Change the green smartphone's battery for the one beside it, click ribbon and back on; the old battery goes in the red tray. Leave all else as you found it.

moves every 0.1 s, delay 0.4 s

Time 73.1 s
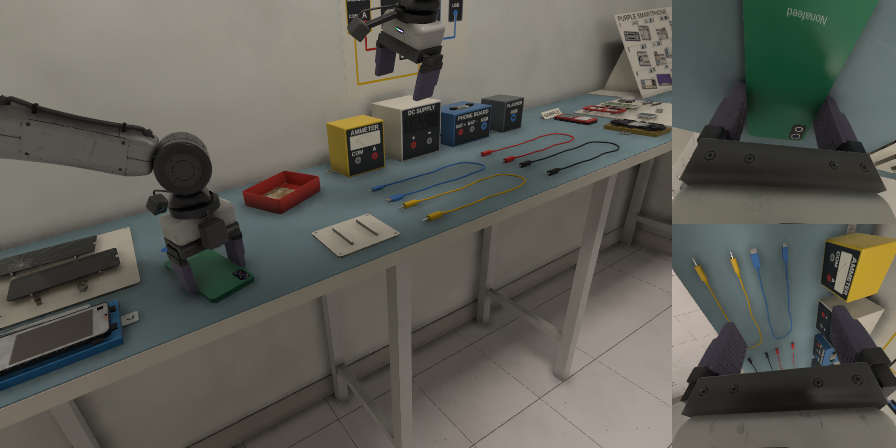C527 R526532437486594532447465577094e614479430 L443587379500600500570500571074e377503352

L500486501
L499486501
L500490500
L500495500
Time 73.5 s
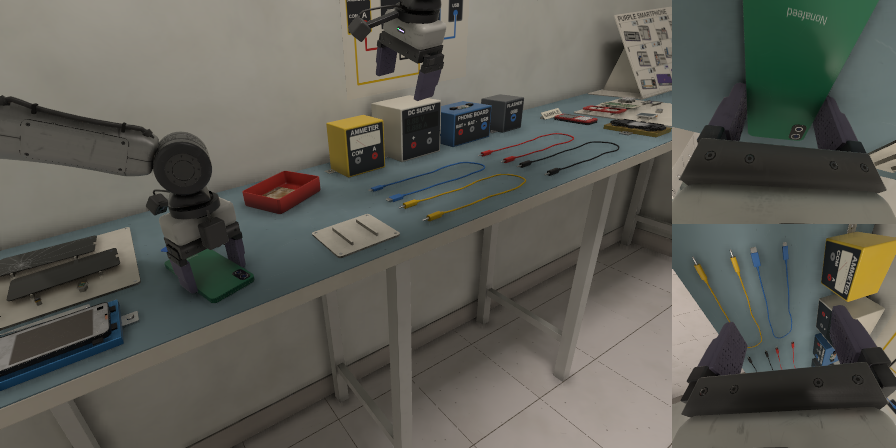C527 R526531437486594532447465577094e614480430 L443587379500600500570500571074e376502352

L500497500
hold
hold
hold
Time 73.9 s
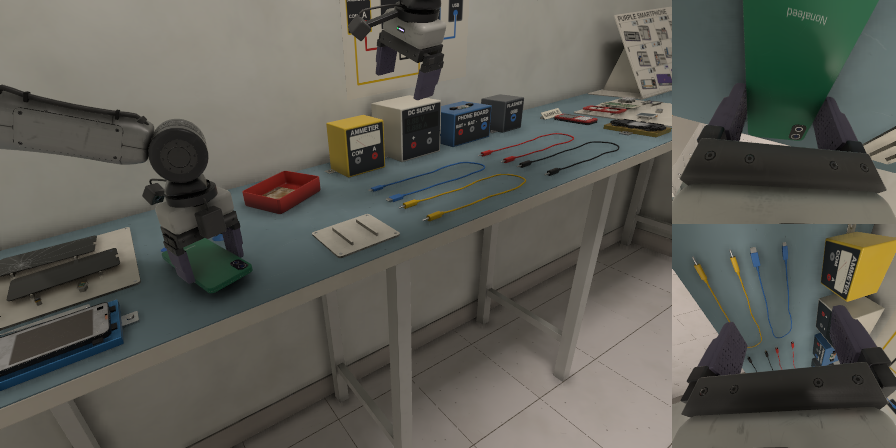C527 R526531437486594532447465577094e614479430 L443583379500600500570500571074e375500352

L500492501
L500485502500498500500
L502483505500490500500
L504487508500483500500
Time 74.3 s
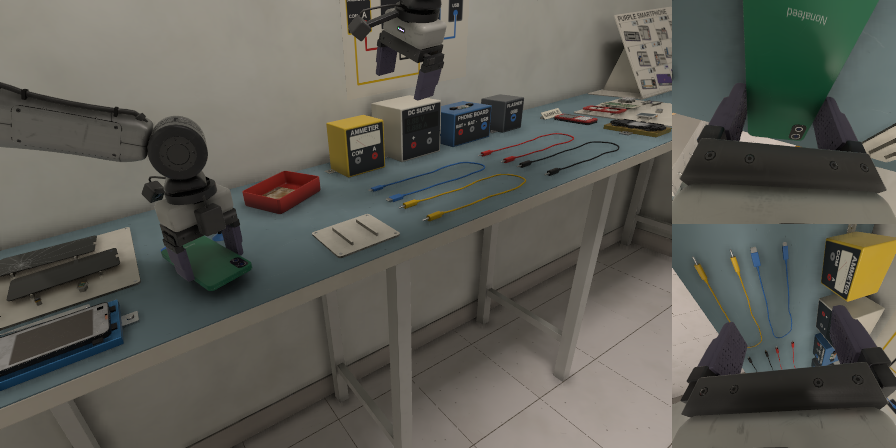C527 R526531437486594532447465577094e614479430 L443582379500600500570500571074e375500352

L506493510500477500500
L506497512500474500500e506507502
L506500513500472500500e508509502
L506500514500472500500e508510501
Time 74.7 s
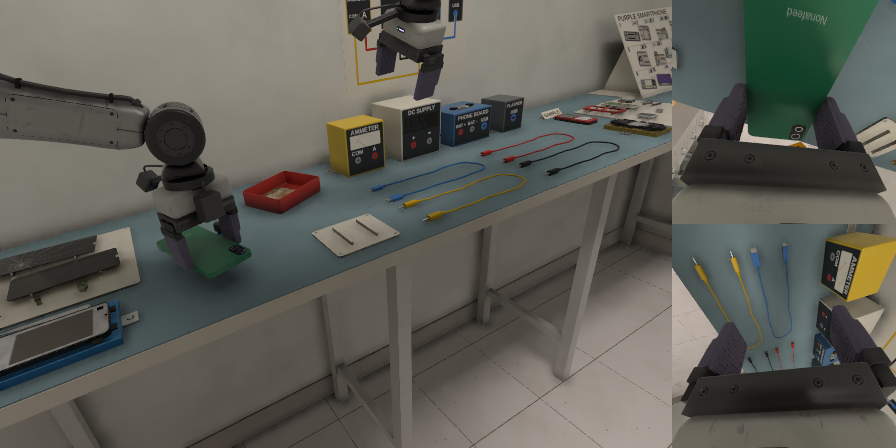C527 R526531437486594532447465577094e614479430 L443577381500600500563500577074e374499351

L506500513500472500500e509511499
L507500513501472500500e510510499
L506500513501472500500e510510499
L506500513500472500500e513515494
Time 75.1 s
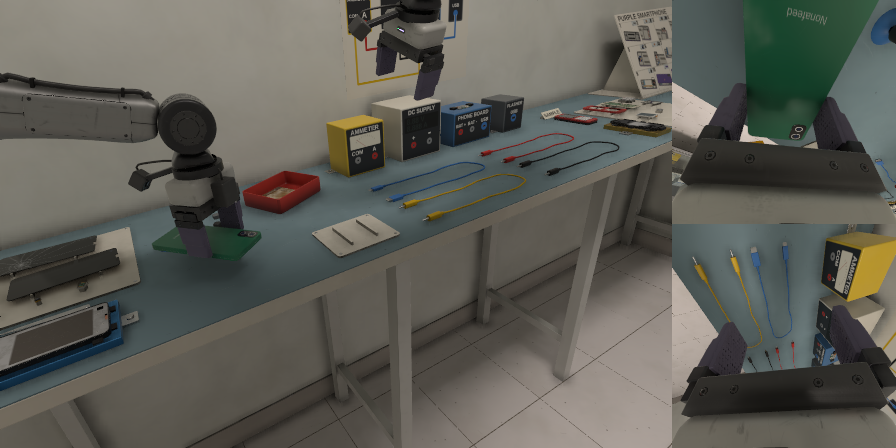C527 R526531438486594532447465577094e614479430 L446576386500600500531500595074e376502352

L506500512500472500500e517521486
L506502511500474500500e521524481
L504512509500480500500e522523481
L502522506500488500500e522521483
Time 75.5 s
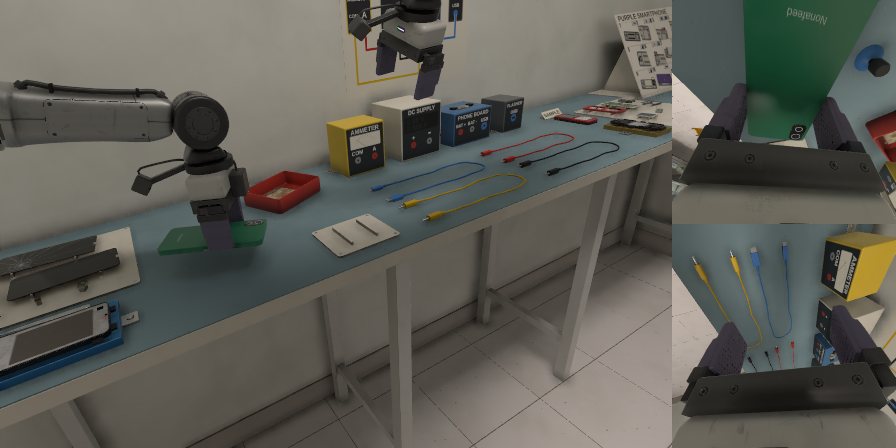C527 R526531438486594532447465577094e614479430 L448576391500600500491500600074e380506351

L501526502500494501500e520517484
L501523500e517514486
L500515500e512510489
L500508501500500500518e508507492
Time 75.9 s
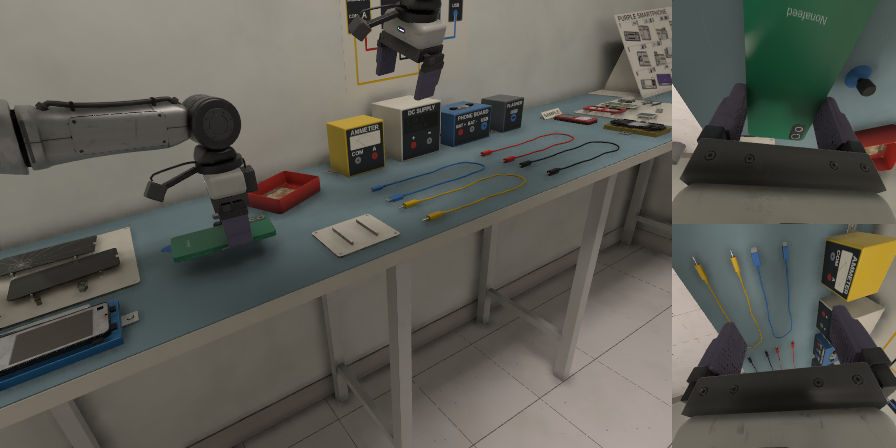C527 R526531437486594532447465577094e614479430 L450579396501600500460500592074e388515345

L499503501
L500501500
hold
hold
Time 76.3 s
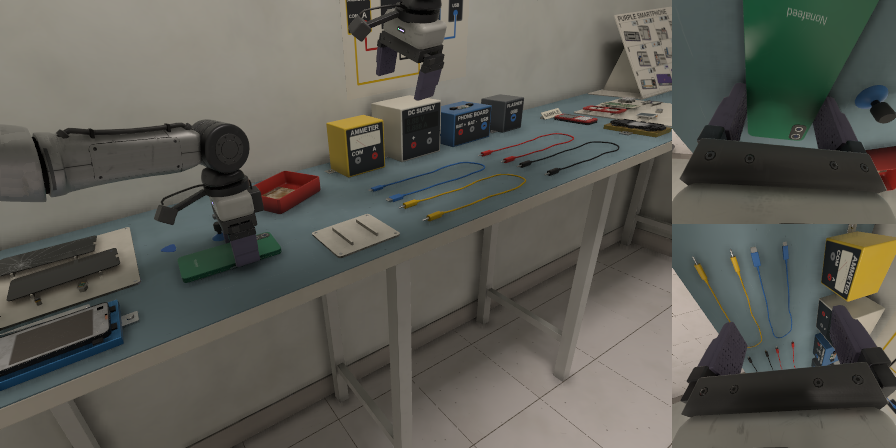C527 R526531437486594532447465577094e614479430 L450587396500600500457500590074e395521339

hold
hold
hold
L500494500e502502494
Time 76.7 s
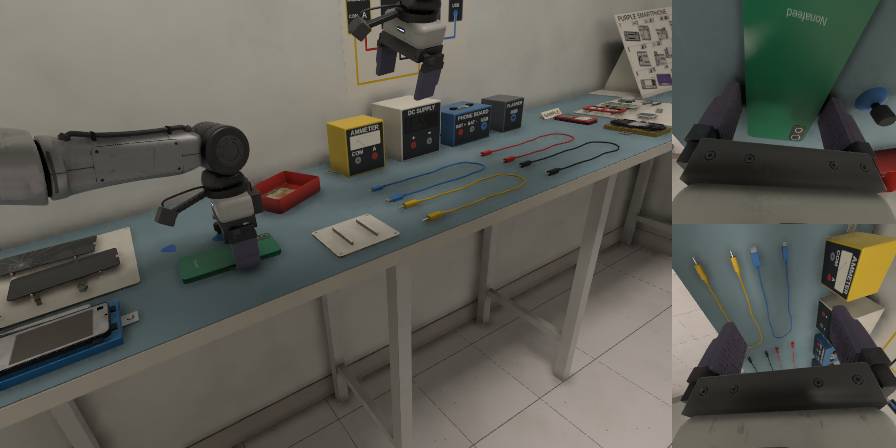C527 R526531437486594532447465577094e614479430 L450588396500600500456500590091e396522338

L500486500501500500500e505504488
L500475498502501500500e506505482
L501467496504501499500e507505477
L500461493508500499500e509504466
L499458489512500499500e512503456
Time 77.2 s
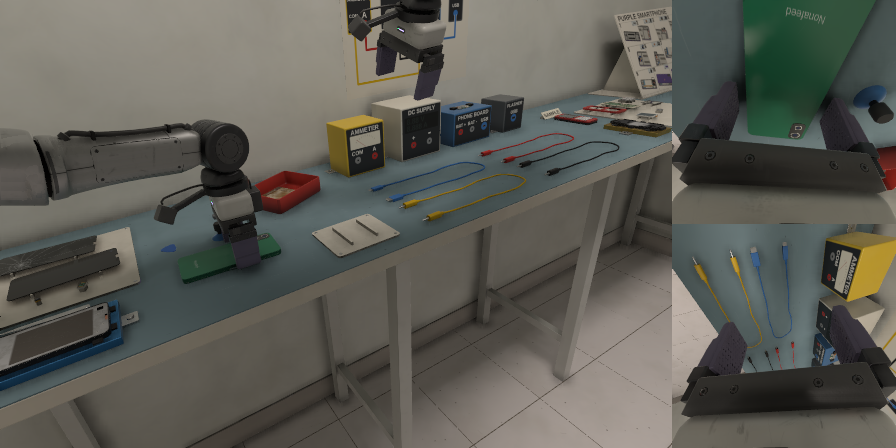C527 R526531438486594532447465577094e614479430 L450586396500600500456500590092e396522338

L499457485515500499500e509500452
L499458485516500499500e508498454
L498466489514500500500e504495465
L499476492510500500500
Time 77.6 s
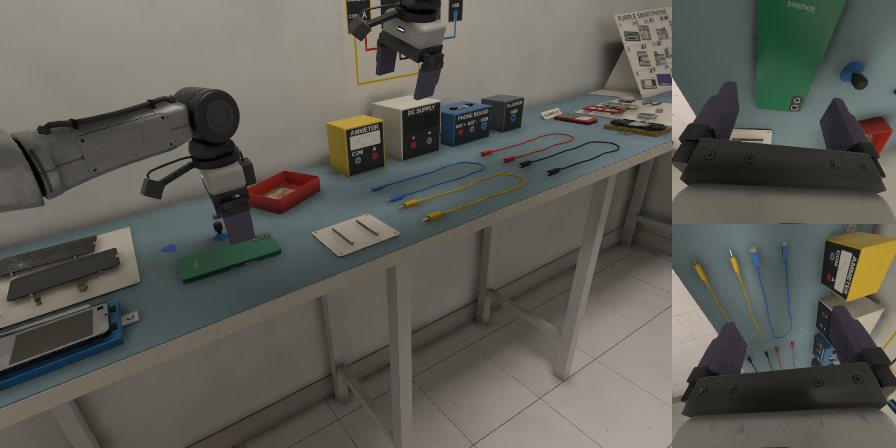C527 R526531438486594532447465577094e614479430 L450572394501600508457493590092e399524328

L499488496506500500500
L500495499
hold
hold
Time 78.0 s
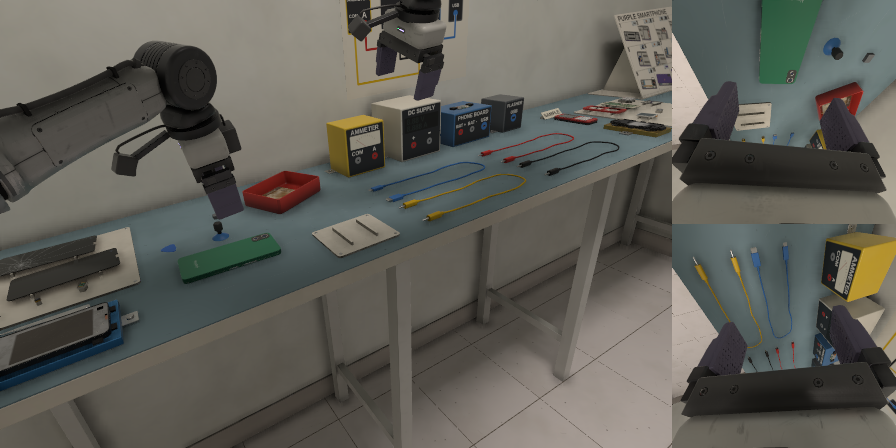C527 R526531437486594532447465577094e614479430 L450557389502596528457476587092e403523311

hold
hold
hold
hold
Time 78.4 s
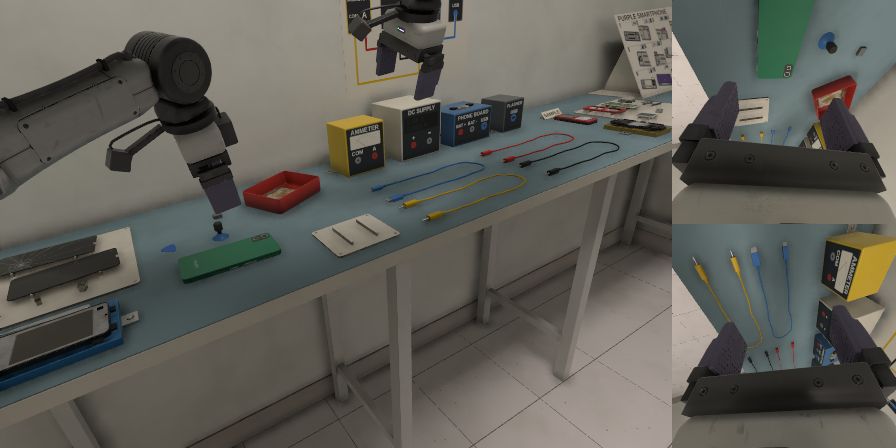C527 R526531437486594532447465577094e614479430 L450555388502595531457473586092e402522308

hold
hold
hold
hold
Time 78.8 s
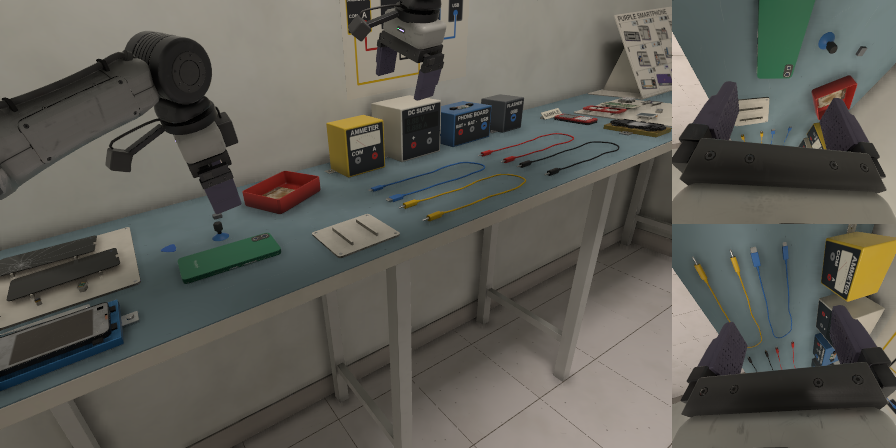C527 R526531437486594532447465577094e614479430 L450555388502595531457473586092e402522308

hold
hold
hold
hold
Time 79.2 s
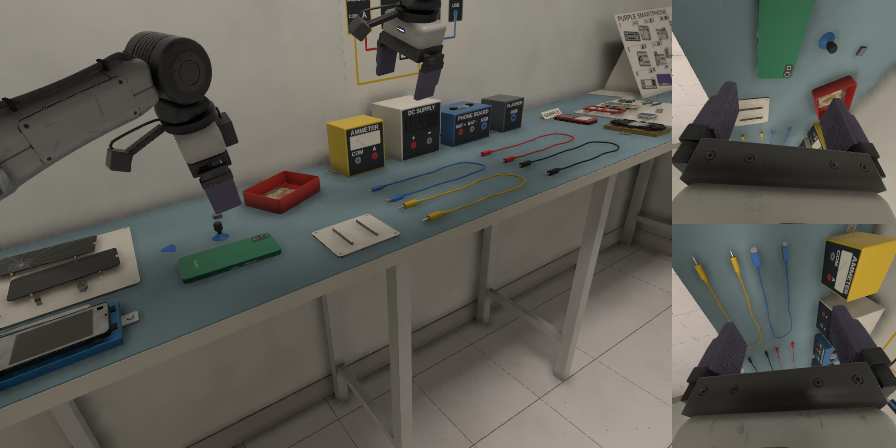C527 R526531437486594532447465577094e614479430 L450555388502595531457473586092e402522308

done
